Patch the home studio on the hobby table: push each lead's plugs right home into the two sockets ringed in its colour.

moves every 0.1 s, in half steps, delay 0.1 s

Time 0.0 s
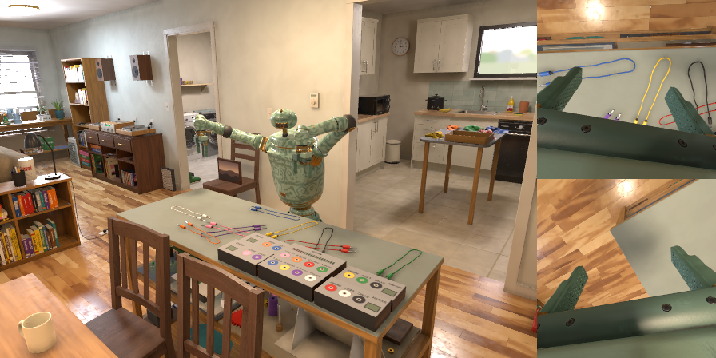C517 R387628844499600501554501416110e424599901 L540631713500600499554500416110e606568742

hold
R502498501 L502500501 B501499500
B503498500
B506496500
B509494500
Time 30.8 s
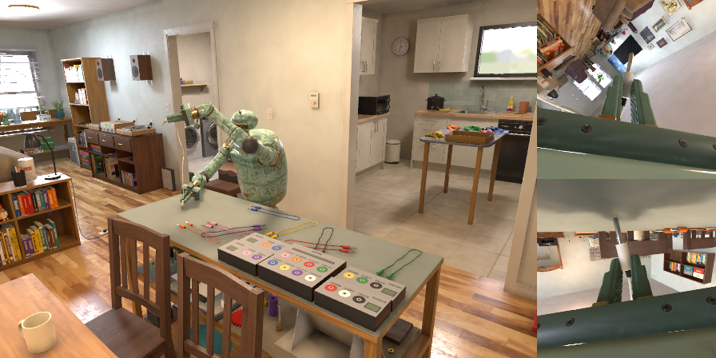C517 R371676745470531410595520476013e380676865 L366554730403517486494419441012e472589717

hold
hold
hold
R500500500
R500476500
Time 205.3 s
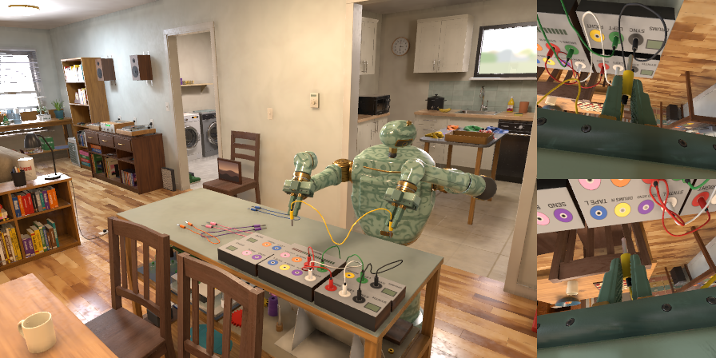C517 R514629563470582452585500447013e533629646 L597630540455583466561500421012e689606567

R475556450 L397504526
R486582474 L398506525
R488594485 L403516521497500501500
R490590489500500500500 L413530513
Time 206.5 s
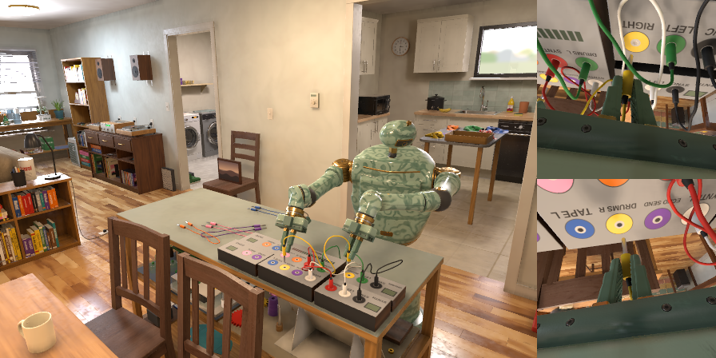C517 R507657550469582452585501447013e538638643 L563660538455582465561500421012e657621576

L502498501
hold
R502500501 L502500501
R500510504501500498500 L500508500
R498520506 L499516497
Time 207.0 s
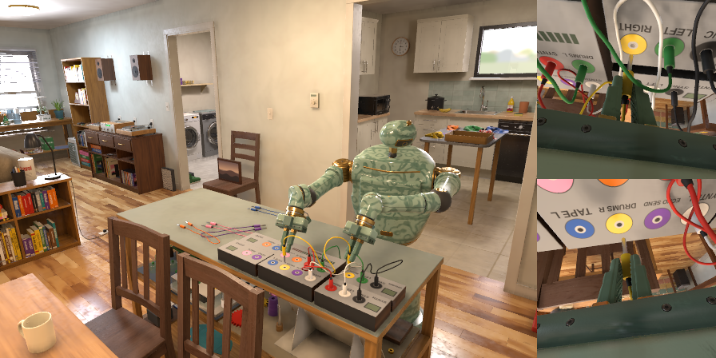C517 R507657550469582452585500447013e538638643 L564661538455582465562500421012e658621576

R498520506 L499516497
R501514503 L500512500
R501512503 L502510501
R502512501 L502510501
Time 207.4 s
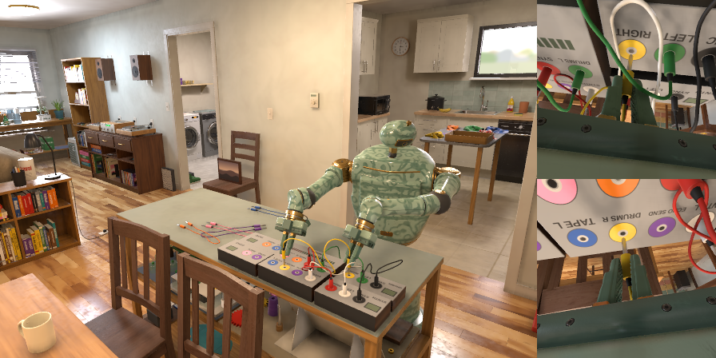C517 R507661550470583453585500447013e538640644 L563664537455582465562500421012e657623577

R500512500 L502510501
R500512500 L502512501
R499508502
R499504502
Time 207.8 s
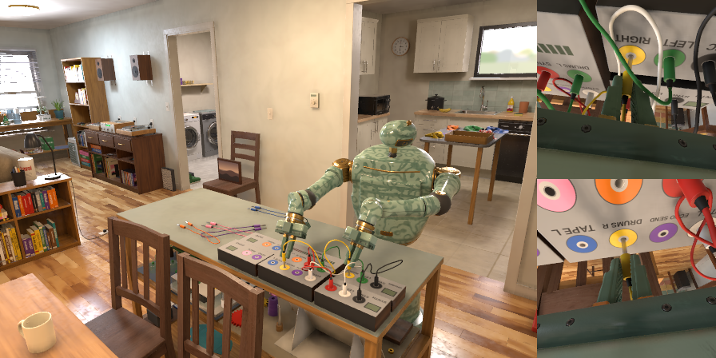C517 R507664550470583452585500447013e538641644 L564666538455582465562500421012e657625577

L500498500
hold
R499500502 L500500500
R499510502 L500510500
R500522500 L498522499
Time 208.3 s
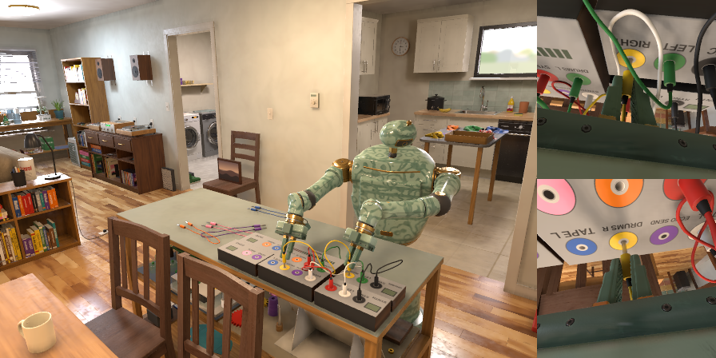C517 R507665550470583452585500447013e538642644 L564667537456583465562500421012e657625577

R498526499 L497528498
R497530498 L497528498
R497532498 L497530498
R497538498 L495538497
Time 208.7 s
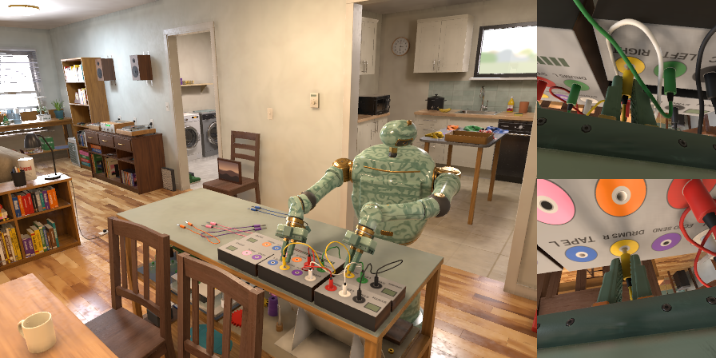C517 R507668550470582452585500447013e538643645 L564670538455582464562500421012e657627577

R495544497 L495540497
R497536498 L497534498
R497532498 L497536498
hold
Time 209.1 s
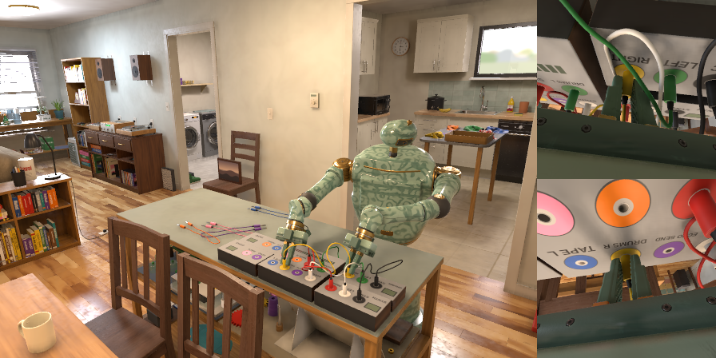C517 R507671550469581451585501447012e538645645 L564673537454581464562500421013e657629577

hold
R497520498 L498522499
R500510500 L498510499
R500502500 L500504500
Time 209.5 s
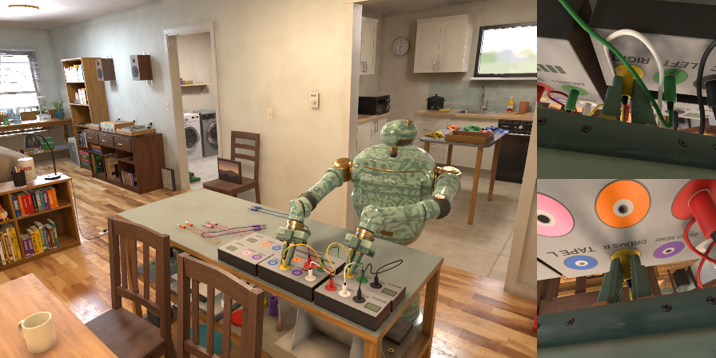C517 R507671550469581451585500447013e538645645 L564673537454581464562500421013e658629577

R502498501 L502498501
R502496501 L502496501
hold
hold
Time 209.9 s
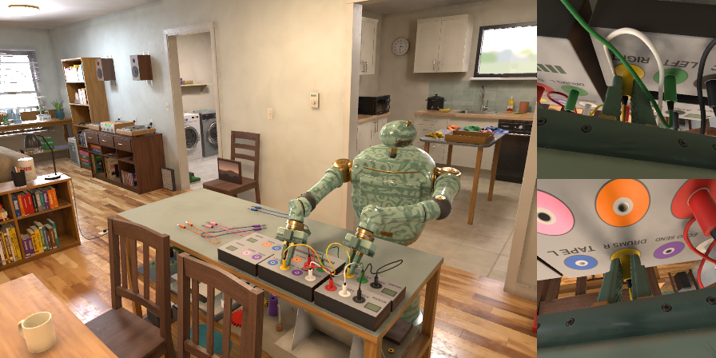C517 R507671550470583453585501447012e538645645 L564673537455582465562500421013e658629576

hold
R501498503
R502498501498500499515 L502498501500500500514
hold
hold
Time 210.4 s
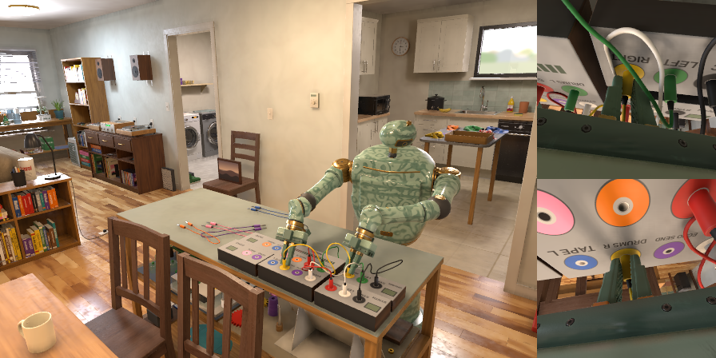C517 R507671550470583453585500447024e538645645 L564673537455582465562500421017e658628577

L502502501
hold
hold
R501498503 L502496504
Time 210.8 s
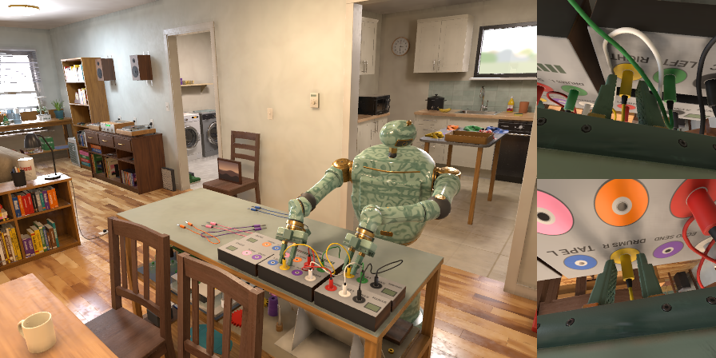C517 R507671550470583452585500447027e538645645 L564673537455582465562500421026e658628577

R507484512 L511484509e514486490
R514464523 L519466515e527476484
R520442535 L530444524e537468479
R527430543 L539430532e546460477
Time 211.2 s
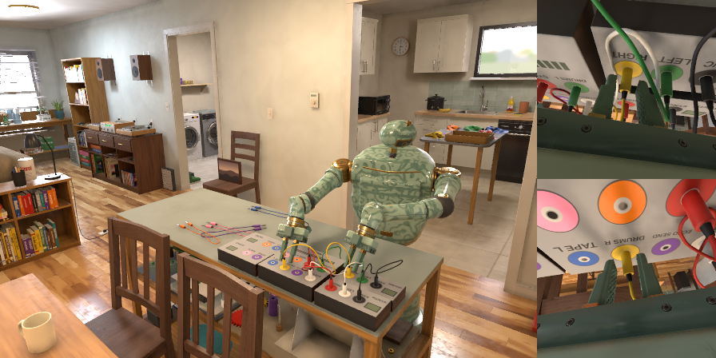C517 R508667552470583452585500447027e537645647 L566669539455582465562500421026e661626575

R529424547 L543424533
R529422547e479478515 L543422533
R527424546 L542424534
R527428543 L539428532
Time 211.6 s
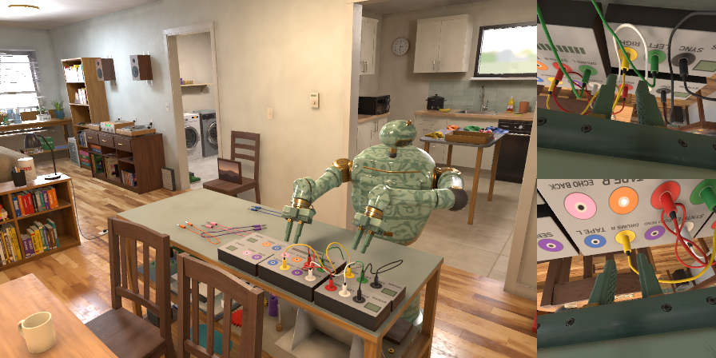C517 R514652562470582452585500447027e532643651 L575653546455582464562500421027e671617570

R523444534 L531444525
R515462524 L520462517
R507482512503500499500 L509482508
hold
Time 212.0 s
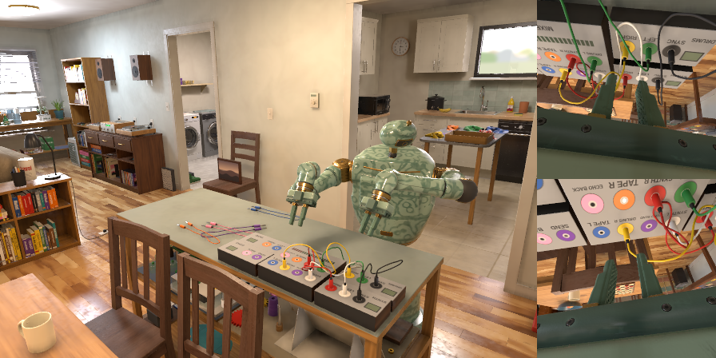C517 R519639569470582452585500447027e530639653 L581641551455582465561500421027e677609569

R503498499 L502498501
hold
hold
B500499494
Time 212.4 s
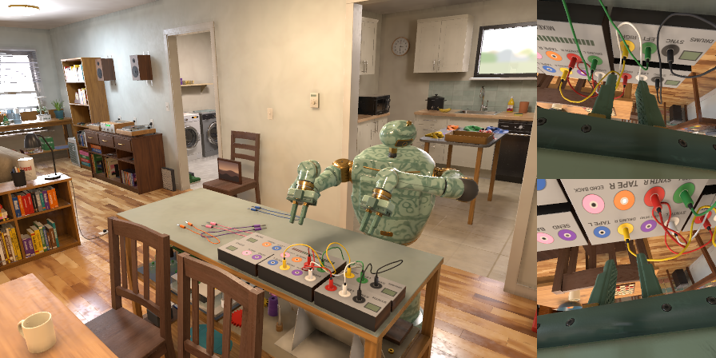C517 R519639569470583453585500447027e530638652 L582640551455582465561500421027e677609569

B499496484
R498500503 B499493472
B498490461
B497488451
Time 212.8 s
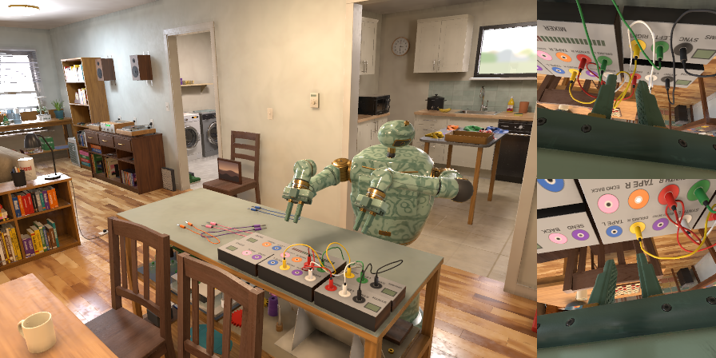C517 R512639576468583454582500443027e526638659 L574640556453582467558500418027e670609569

B497486442
B497484435
B496483429
B495482425
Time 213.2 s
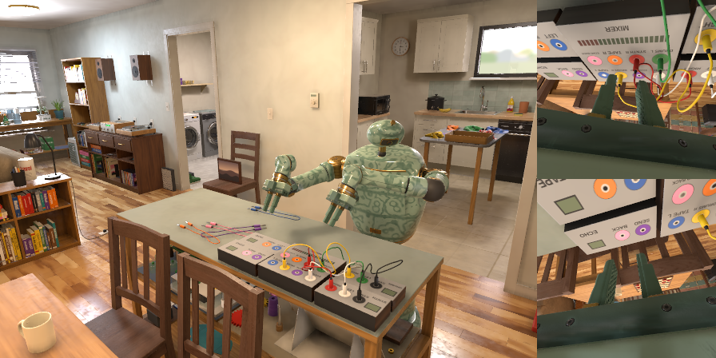C517 R489639607461583460571500430027e517638686 L547640576449582475543500410027e644609573

B495481423
B496481423
B496482423
B496482426
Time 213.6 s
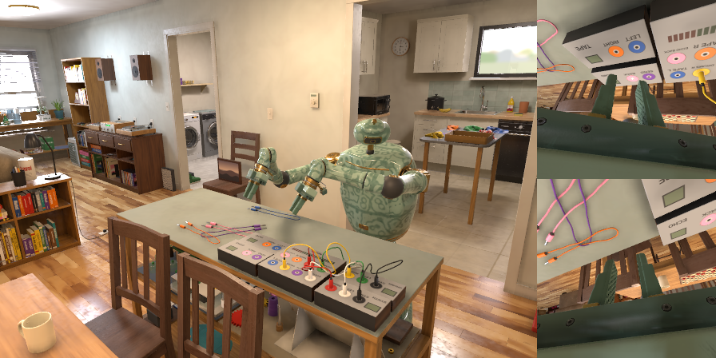C517 R467639654453583470553500415027e513638725 L516640611444582488521500402027e609609586

B496483431
B496485438
B497487446
B498489455
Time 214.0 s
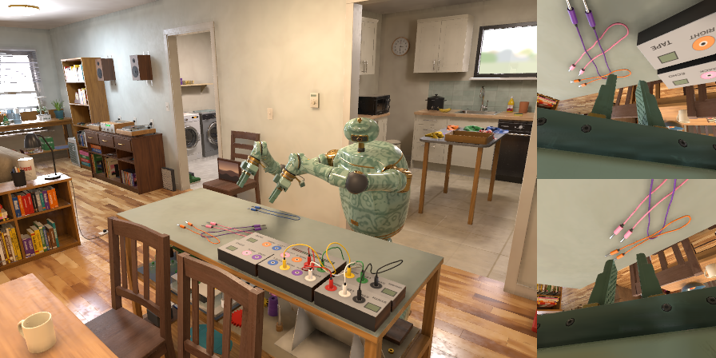C517 R457639701448583481534500406027e516638760 L495640648443582500500500400027e582609603

B498491465
B499494476
B500497488
hold
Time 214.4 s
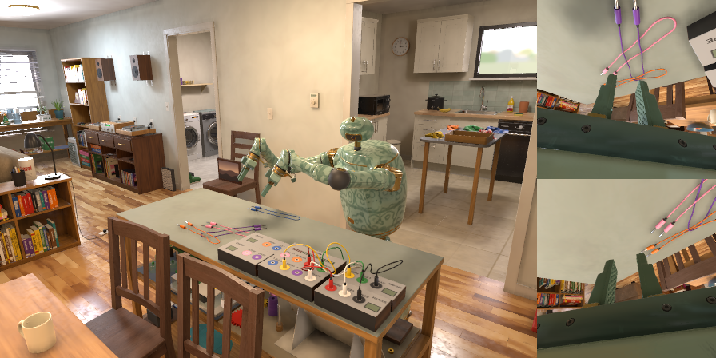C517 R455639726446583487523500403027e521638778 L488640669443582506489499401027e569609615

hold
hold
hold
hold
